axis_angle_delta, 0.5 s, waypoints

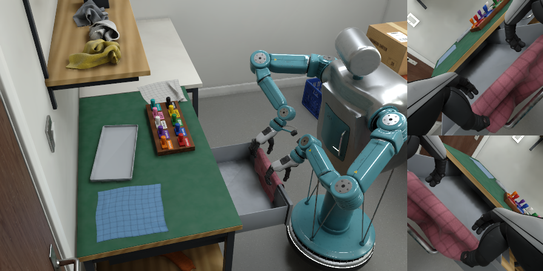R 429 -105 768, 1 0 -100, 100 7 1, 53, tips 15 13 124, 21 81 125, 5 81 125. L 430 77 769, 1 -1 -100, -100 7 -1, 54, tips 15 -13 125, 21 -81 125, 4 -81 125. Base. Camera 1033 1126 1901, -20 -77 -61, -97 25 1

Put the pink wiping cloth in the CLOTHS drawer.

right position: 0.0 0.0 0.0; gripper: 3.6; thumb: 0.0 0.8 0.0; index: 0.0 -1.0 0.0; middle: 0.0 -1.0 0.0
left position: 0.0 0.0 0.0; gripper: 3.7; thumb: 0.0 -0.8 0.0; index: 0.0 1.0 0.0; middle: 0.0 1.0 0.0
base: 0.0 0.0 0.0
